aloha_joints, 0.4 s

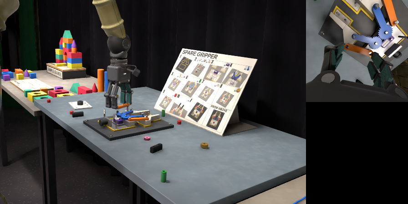R joints 144 -14 10 119 11 -24 80, 619 -66 73, -1 -1 -100, -96 -27 1, 76. Torso joints 616. Base. Camera -122 -1125 408, 63 73 -25, 76 -65 2
[2.510, -0.240, 0.176, 2.071, 0.200, -0.421, 1.402, 0.68, 0.616, 0.000, 0.000, 0.000]

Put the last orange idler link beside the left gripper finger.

[2.490, -0.235, 0.176, 2.070, 0.203, -0.398, 1.397, 0.59, 0.617, 0.000, 0.000, 0.000]
